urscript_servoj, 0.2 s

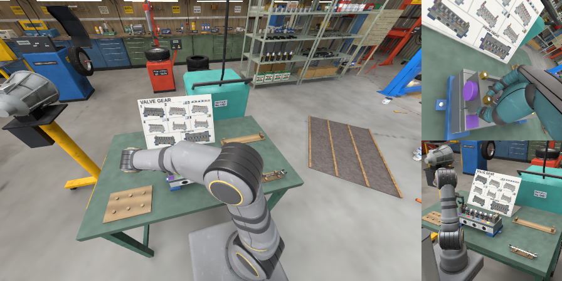R joints -32 16 19 102 -46 70 110, 412 238 136, 0 0 -100, 76 -65 0, 11, tips 13 25 105, 13 60 106, 6 37 62. Torso joints 536. Base. Camera 21 140 652, 69 -18 -70, -24 -97 0
servoj([-0.5595, 0.2848, 0.3265, 1.7847, -0.7975, 1.2188, 1.9164])
rq_move(222)
set_thumb([0.013, 0.025, 0.105])
set_index([0.013, 0.060, 0.106])
set_middle([0.006, 0.037, 0.062])
set_torso([0.536])
set_base([0.000, 0.000, 0.0000])

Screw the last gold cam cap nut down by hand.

servoj([-0.5214, 0.2527, 0.3072, 1.8276, -0.7925, 1.1779, 1.8792])
rq_move(230)
set_thumb([0.012, 0.025, 0.105])
set_index([0.013, 0.054, 0.105])
set_base([0.000, 0.000, 0.0002])
